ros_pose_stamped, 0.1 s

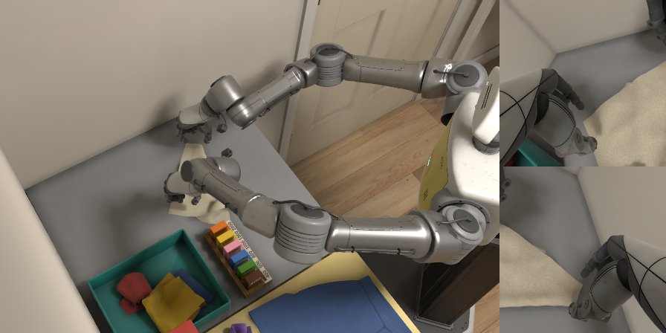R 784 2 61, -12 -2 -99, 98 17 -12, 29, tips 13 19 134, 16 82 135, 7 47 80, -11 44 71. L 757 193 62, 1 0 -100, -100 -5 -1, 32, tips 13 -18 134, 16 -84 135, 7 -47 80, -11 -44 71. Base. Camera 452 919 1504, 9 -52 -85, -96 -26 6
right_pose: {position: {x: 0.7836, y: 0.0015, z: 0.0607}, orientation: {x: -0.641, y: -0.766, z: 0.046, w: 0.037}}
right_gripper: {position: 0.0290}
right_thumb: {thumb_x: 0.0134, thumb_y: 0.0192, thumb_z: 0.1343}
right_index: {index_x: 0.0161, index_y: 0.0820, index_z: 0.1354}
right_middle: {middle_x: 0.0066, middle_y: 0.0469, middle_z: 0.0799}
right_ring: {ring_x: -0.0107, ring_y: 0.0437, ring_z: 0.0711}
left_pose: {position: {x: 0.7573, y: 0.1929, z: 0.0616}, orientation: {x: -0.726, y: 0.688, z: -0.003, w: 0.003}}
left_gripper: {position: 0.0315}
left_thumb: {thumb_x: 0.0132, thumb_y: -0.0177, thumb_z: 0.1343}
left_index: {index_x: 0.0165, index_y: -0.0839, index_z: 0.1354}
left_middle: {middle_x: 0.0065, middle_y: -0.0470, middle_z: 0.0803}
left_ring: {ring_x: -0.0109, ring_y: -0.0435, ring_z: 0.0712}
base: {forward: 0.0000, left: 0.0000, turn_left: 0.000}

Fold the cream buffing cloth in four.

right_pose: {position: {x: 0.7823, y: -0.0021, z: 0.0487}, orientation: {x: -0.639, y: -0.764, z: 0.070, w: 0.057}}
right_gripper: {position: 0.0291}
right_thumb: {thumb_x: 0.0132, thumb_y: 0.0192, thumb_z: 0.1343}
right_index: {index_x: 0.0161, index_y: 0.0829, index_z: 0.1354}
right_ring: {ring_x: -0.0108, ring_y: 0.0436, ring_z: 0.0708}
left_pose: {position: {x: 0.7557, y: 0.1973, z: 0.0491}, orientation: {x: -0.725, y: 0.686, z: 0.043, w: -0.045}}
left_gripper: {position: 0.0299}
left_thumb: {thumb_x: 0.0130, thumb_y: -0.0191, thumb_z: 0.1343}
left_index: {index_x: 0.0165, index_y: -0.0830, index_z: 0.1354}
left_middle: {middle_x: 0.0066, middle_y: -0.0468, middle_z: 0.0799}
left_ring: {ring_x: -0.0109, ring_y: -0.0438, ring_z: 0.0719}
